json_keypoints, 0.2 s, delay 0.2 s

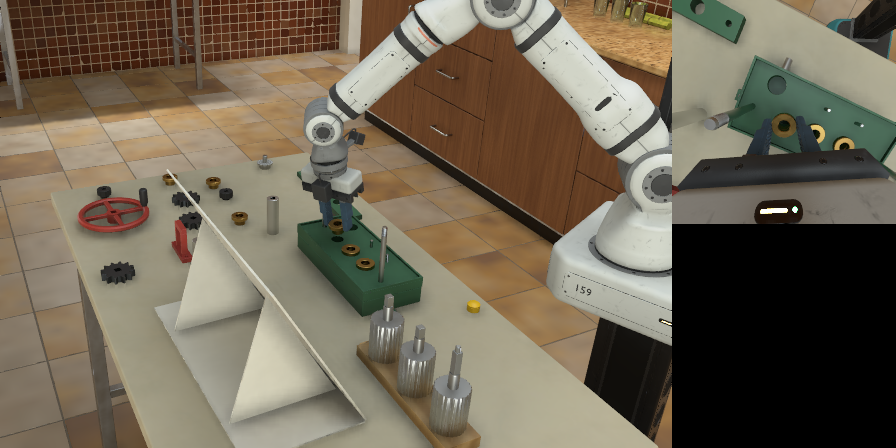R 291 -502 90, -22 1 -97, -10 99 3, 34. Base. Camera 1324 315 776, -69 -55 -47, -64 77 4
{"arm": {"points": [317.4, -503.3, 207.4, 293.5, -529.2, 89.5, 287.8, -475.2, 91.4]}, "base": [0.0, 0.0, 0.000]}

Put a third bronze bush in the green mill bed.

{"arm": {"points": [310.6, -500.4, 209.6, 292.1, -511.8, 91.2, 287.8, -492.0, 91.6]}}
